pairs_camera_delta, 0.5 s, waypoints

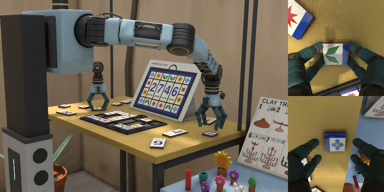R 278 120 1507, 0 98 18, 71 13 -69, 62, tips 19 -39 131, 19 39 131, -19 39 131, -19 -38 131. L -249 63 1961, -1 98 19, 98 -3 20, 45, tips 19 30 130, 19 -31 131, -19 -31 131, -19 31 131. Base. Camera 442, 1 -98 -19

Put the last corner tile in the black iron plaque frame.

R: position x=+0 y=+0 z=+0 grip=+1 thumb thumb_x=+0 thumb_y=+0 thumb_z=+0 index index_x=+0 index_y=+0 index_z=+0 middle middle_x=+0 middle_y=+0 middle_z=+0 | L: position x=+43 y=-29 z=-45 rotation rx=+0.1 ry=-5.9 rz=-1.2 grip=-15 thumb thumb_x=+0 thumb_y=-10 thumb_z=-2 index index_x=+0 index_y=+15 index_z=-4 middle middle_x=+0 middle_y=+15 middle_z=-4 ring ring_x=+0 ring_y=-16 ring_z=-3 | base forward=-1 left=+0 turn_left=+0.0
